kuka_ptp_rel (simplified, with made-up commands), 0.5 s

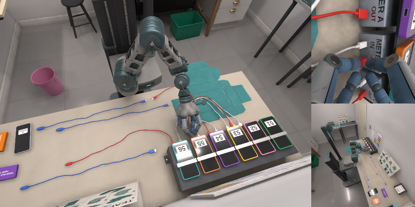R joints 12 -86 22 133 48 6 106, 551 212 871, 77 -1 -64, 44 -71 54, 20, tips 0 -20 157, 19 0 158, 0 20 157, -19 0 158. Torso joints 517. Base. Camera 779 -64 1668, -47 17 -86, 29 96 2

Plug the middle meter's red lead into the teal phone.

PTP_REL {A1 -7.26, A2 -9.63, A3 -9.45, A4 2.19, A5 10.84, A6 22.99, A7 8.70}
GRIP(20.6)
